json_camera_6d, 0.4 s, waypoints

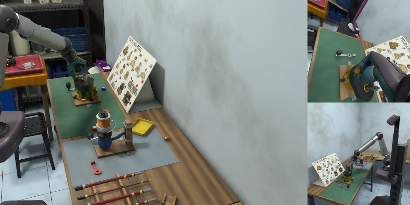R -404 -134 1608, -2 87 49, 23 -47 85, 6, tips 15 32 125, 15 62 127, 6 44 69, -10 41 63, -21 41 57. Base. Camera 794, 3 -88 -48
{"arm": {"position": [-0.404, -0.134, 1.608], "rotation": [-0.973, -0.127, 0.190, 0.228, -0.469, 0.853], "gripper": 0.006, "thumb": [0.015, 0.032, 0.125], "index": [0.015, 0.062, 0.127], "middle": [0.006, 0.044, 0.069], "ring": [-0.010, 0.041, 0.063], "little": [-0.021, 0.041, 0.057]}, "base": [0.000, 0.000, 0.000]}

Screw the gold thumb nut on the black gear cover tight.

{"arm": {"position": [-0.405, -0.135, 1.609], "rotation": [-0.973, -0.133, 0.188, 0.229, -0.465, 0.855], "gripper": 0.013, "thumb": [0.012, 0.027, 0.124], "index": [0.018, 0.066, 0.126], "middle": [0.006, 0.044, 0.068], "ring": [-0.010, 0.041, 0.061], "little": [-0.021, 0.041, 0.056]}, "base": [0.000, 0.001, 0.000]}
